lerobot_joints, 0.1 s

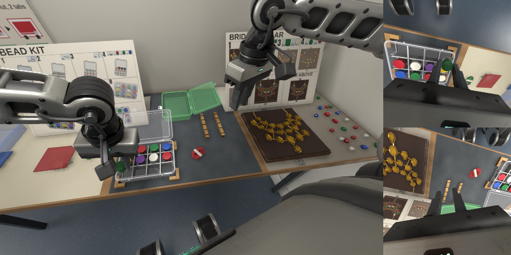R joints 107 71 -95 123 -79 96 -139, 351 -280 174, 0 0 -100, -20 98 0, 26. L joints 108 21 -113 117 -84 77 -103, 349 75 82, 5 15 -99, 25 95 16, 27. Torso joints 309. Base. Head -23 49. Camera 112 -31 429, 61 -26 -75, -39 -92 0
{"right_j1.pos": 107.1, "right_j2.pos": 70.5, "right_j3.pos": -94.7, "right_j4.pos": 123.0, "right_j5.pos": -78.7, "right_j6.pos": 96.4, "right_j7.pos": -138.7, "right_grip.pos": 23, "left_j1.pos": 107.8, "left_j2.pos": 21.0, "left_j3.pos": -113.0, "left_j4.pos": 116.8, "left_j5.pos": -84.4, "left_j6.pos": 77.0, "left_j7.pos": -103.3, "left_grip.pos": 24, "t1.pos": 309.0, "forward.pos": 0.0, "left.pos": 0.0, "turn_left.pos": 0.0, "pan.pos": -23.2, "tilt.pos": 48.7}

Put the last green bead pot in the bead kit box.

{"right_j1.pos": 107.1, "right_j2.pos": 70.6, "right_j3.pos": -94.7, "right_j4.pos": 123.0, "right_j5.pos": -78.7, "right_j6.pos": 96.4, "right_j7.pos": -138.7, "right_grip.pos": 23, "left_j1.pos": 107.5, "left_j2.pos": 20.6, "left_j3.pos": -113.1, "left_j4.pos": 116.7, "left_j5.pos": -84.8, "left_j6.pos": 76.8, "left_j7.pos": -103.3, "left_grip.pos": 20, "t1.pos": 309.0, "forward.pos": 0.0, "left.pos": 0.0, "turn_left.pos": 0.0, "pan.pos": -23.2, "tilt.pos": 48.7}
